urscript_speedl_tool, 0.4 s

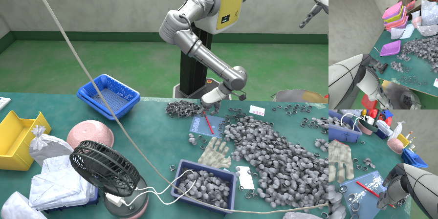R 191 761 664, 0 100 0, -98 0 -19, 9, tips 17 33 122, 18 69 123, 7 47 80, -10 44 71. L 636 437 850, 0 100 0, -65 0 76, 104, tips 9 10 133, 25 -112 135, 6 -113 135, -11 -113 131. Camera 1559, -2 73 68, 100 3 0

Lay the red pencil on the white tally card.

speedl(in_tool([-0.002, -0.001, 0.043, 0.00, 0.00, 0.02]), a=5) # right
rq_move(232) # right
set_thumb([0.000, 0.000, 0.000]) # right
set_index([0.000, 0.000, 0.000]) # right
set_middle([0.000, 0.000, 0.000]) # right
set_ring([0.000, 0.000, 0.000]) # right
speedl(in_tool([0.000, 0.000, 0.000, 0.00, 0.00, 0.00]), a=5) # left
rq_move(0) # left
set_thumb([0.000, 0.000, 0.000]) # left
set_index([0.000, 0.000, 0.000]) # left
set_middle([0.000, 0.000, 0.000]) # left
set_ring([0.000, 0.000, 0.000]) # left
